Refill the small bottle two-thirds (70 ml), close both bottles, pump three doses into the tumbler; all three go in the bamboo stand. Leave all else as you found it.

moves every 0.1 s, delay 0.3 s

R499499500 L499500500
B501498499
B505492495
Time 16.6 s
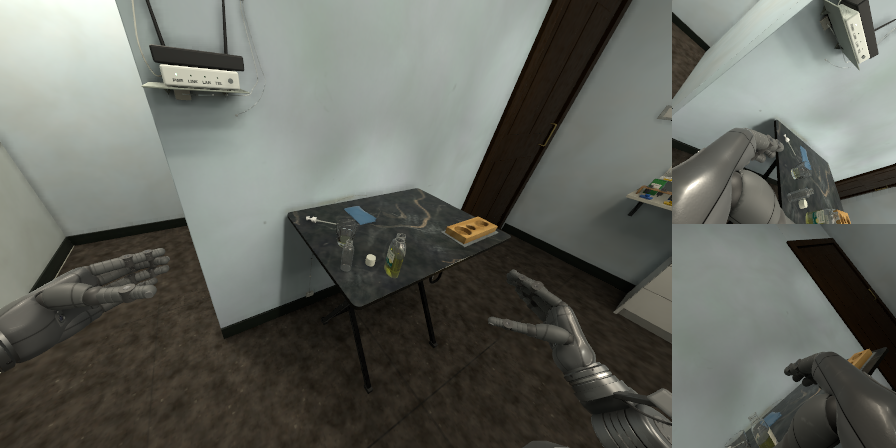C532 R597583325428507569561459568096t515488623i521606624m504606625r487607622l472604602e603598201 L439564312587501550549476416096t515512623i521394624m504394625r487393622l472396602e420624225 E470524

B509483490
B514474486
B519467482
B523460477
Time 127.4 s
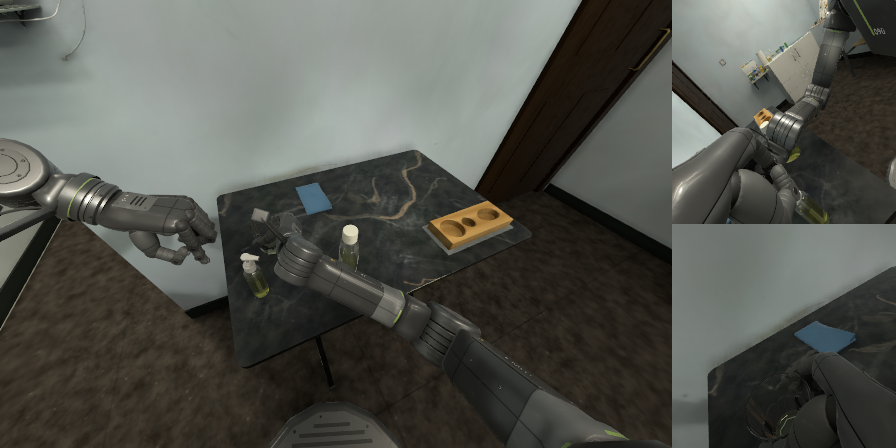C546 R458609350425557532540500592069t515506625i521595627m504587625r487589621l472590609e554609285 L447577306529596497405528486000t525455584i517452625m506456575r490460571l478461563e369541243 E497537

R526485480500499498500t502518499i500497501 L510500508
R532490473500498497500e529504496 L511501509t499500499
R531493469500498496500e529503495 L513501510
R526496466499497496500e524503494 L514502512
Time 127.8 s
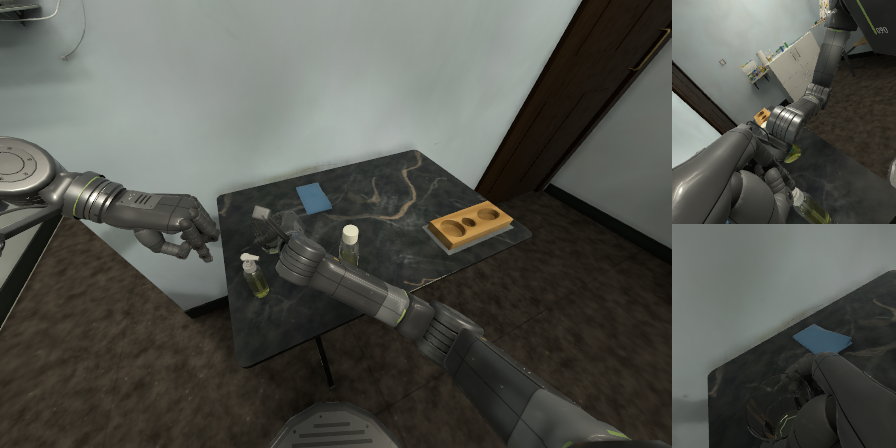C546 R461606348425558532539500592069t514506625i521595627m504587626r487589621l472590609e556609285 L449577308529596497405528486000t522456581i517452625m506456574r490460566l478461560e370540245 E497537

R521497464498497495500i500493501m499490498e518504494 L514501513
R517498463499497494500e513503495 L512503512
R514499462499496493500e509502496 L511505510
R509500462499496493500t502519499i501498501e504502496 L508508506
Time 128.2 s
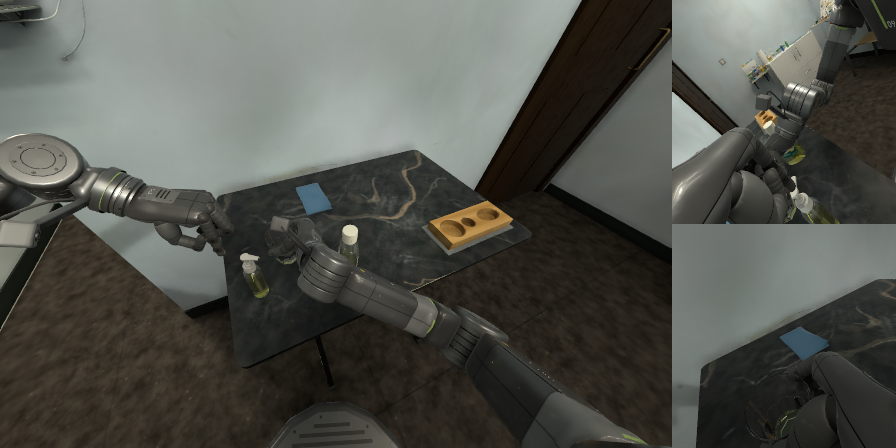C546 R472604337427562530537498593071t514506625i521597627m504587626r487589621l472590609e567611283 L453578312529596497405528486000t521456580i517453624m506456574r490460566l478461560e371538251 E497537

R505499465499496494500e498502498 L505509502
R498499474499497495500e492501500 L502509500
R491499486t502518499i500494501m501490499e486500502 L500508499
R489498495e487499503 L500504499
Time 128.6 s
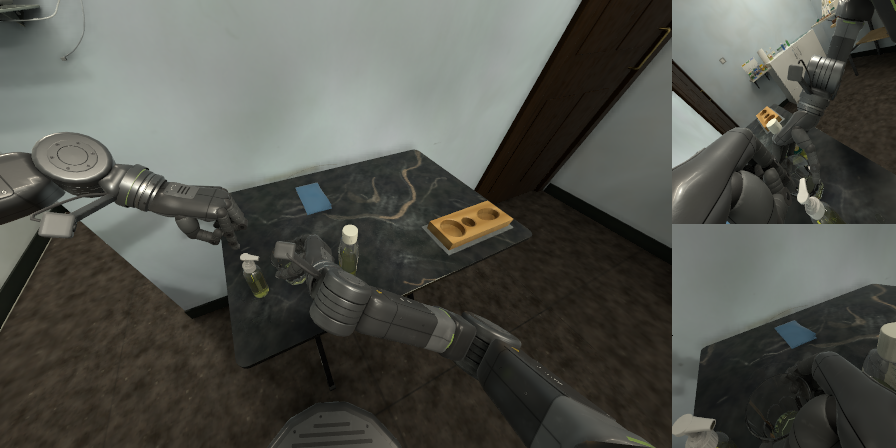C546 R478604322431568526533497595069t514506625i520594627m503587625r487589621l472590609e571612281 L457581316529596497405528486000t521456580i517453624m506456574r490460566l478461560e374537256 E497537

hold
R499499499 L502499499
R501499499i500497501
hold
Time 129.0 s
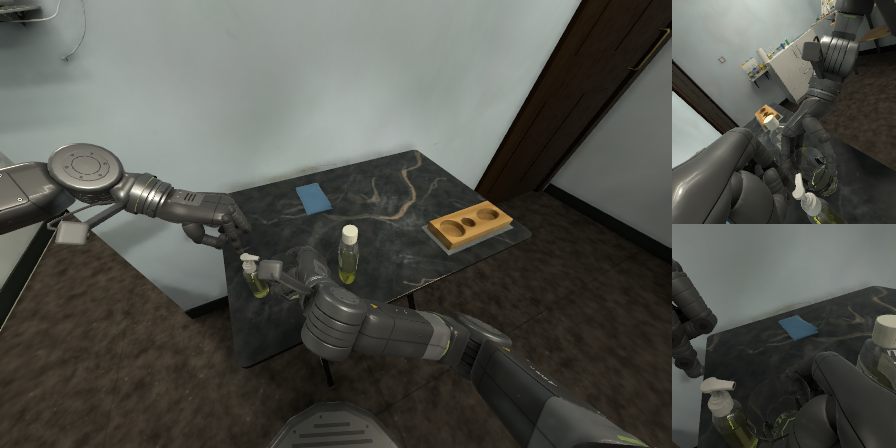C546 R475604316434571523530496595070t515506625i521595627m504587625r487589621l472590609e567612281 L457584317529596497405528486000t521456580i517453624m506456574r490460566l478461560e374538257 E497537

L501499499
R499498499500500501500 L502502500500500499500
R498498499500500502500 L504504500
R498498499501500502500 L504505500
